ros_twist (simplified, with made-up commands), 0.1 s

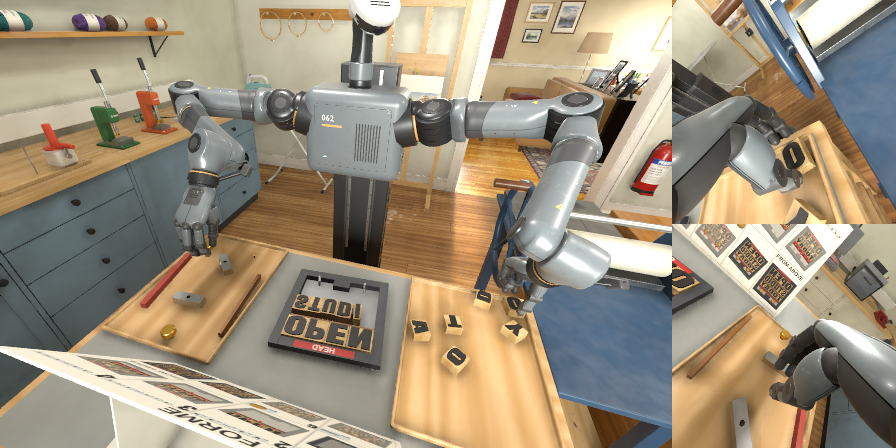R 505 -232 112, -1 -1 -100, 100 9 -1, 18, tips 17 29 124, 25 64 124, 6 64 124, -13 40 67. L 379 458 45, 0 0 -100, 99 17 0, 47, tips 16 -15 124, 26 -78 125, 6 -78 125, -13 -40 67. Base. Camera 945 201 538, -80 -23 -55, -29 96 2

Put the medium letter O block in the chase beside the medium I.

right_twist: {linear: {x: 0.000, y: 0.000, z: 0.000}, angular: {x: 0.00, y: 0.00, z: 0.00}}
right_gripper: {position: 0.018}
right_thumb: {thumb_x: 0.000, thumb_y: 0.000, thumb_z: 0.000}
right_index: {index_x: 0.000, index_y: 0.000, index_z: 0.000}
right_middle: {middle_x: 0.000, middle_y: 0.000, middle_z: 0.000}
right_ring: {ring_x: 0.000, ring_y: 0.000, ring_z: 0.000}
left_twist: {linear: {x: 0.001, y: -0.005, z: -0.040}, angular: {x: 0.00, y: 0.02, z: -0.09}}
left_gripper: {position: 0.046}
left_thumb: {thumb_x: 0.000, thumb_y: 0.000, thumb_z: 0.000}
left_index: {index_x: 0.000, index_y: 0.000, index_z: 0.000}
left_middle: {middle_x: 0.000, middle_y: 0.000, middle_z: 0.000}
left_ring: {ring_x: 0.000, ring_y: 0.000, ring_z: 0.000}
cmd_vel: {linear: {x: 0.000, y: 0.000}, angular: {z: 0.00}}
